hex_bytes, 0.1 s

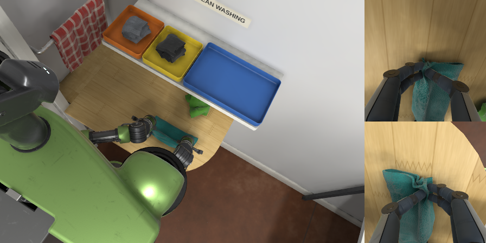R 155 1263 346, 5 99 13, -34 14 -93, 2, tips 0 -8 141, 12 11 145, -12 12 145. L -23 1262 440, 7 99 12, 47 -14 87, 1, tips 0 8 141, 12 -10 145, -12 -10 145. Base. Camera 1284, 11 93 36, 99 -11 0

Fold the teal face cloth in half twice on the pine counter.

80280C800800800800E3480077D82980086781A80086681E7FD7F67F7800800800E6280087582880079981A80079981B800800800
